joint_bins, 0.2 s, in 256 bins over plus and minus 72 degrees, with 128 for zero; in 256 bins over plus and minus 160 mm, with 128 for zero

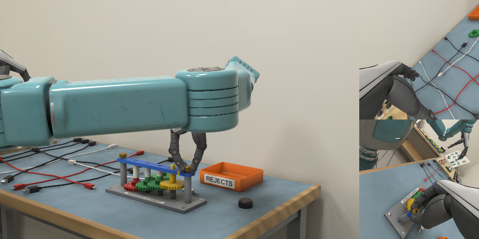R joints 106 49 -92 78 128 -82 -77, 533 -245 95, 0 0 -100, -22 98 0, 7, tips 14 36 124, 25 56 126, 7 59 125. L joints 80 63 -33 129 73 -105 52, 460 292 206, 0 0 -100, -100 0 0, 96, tips 15 12 123, 21 -106 124, 4 -106 125. Torso joints 221. Base. Camera -269 -860 375, 77 61 -17, 62 -78 -1

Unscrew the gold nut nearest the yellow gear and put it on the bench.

128 114 125 110 129 106 94 0 128 128 128 128 128 128 128 128 128 127 128 128 128 127 129 128 255 128 128 128 128 128 128 128 128 128 130 128 128 128
